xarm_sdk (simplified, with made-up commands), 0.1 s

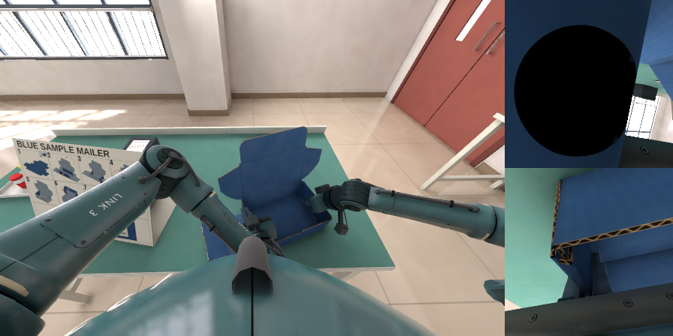R 451 -209 38, 47 19 -86, -37 93 0, 9. L 393 23 69, 87 29 -39, -32 95 -1, 2. Base. Head 0 46. Camera 108 0 566, 70 0 -72, 0 -100 0
right.set_servo_cartesian([451.1, -209.4, 38.1, 179.7, 30.3, -158.5])
right.set_gripper_position(72)
left.set_servo_cartesian([393.5, 22.9, 69.2, -177.8, 67.0, -159.4])
left.set_gripper_position(18)
base.move(0.0, 0.0, 0.0)
head.move(0.0, 45.9)

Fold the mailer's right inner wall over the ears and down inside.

right.set_servo_cartesian([452.0, -210.1, 36.9, 179.7, 30.2, -158.5])
right.set_gripper_position(62)
left.set_servo_cartesian([393.6, 23.2, 61.2, -179.3, 67.5, -160.7])
left.set_gripper_position(0)
base.move(0.0, -0.1, 0.0)
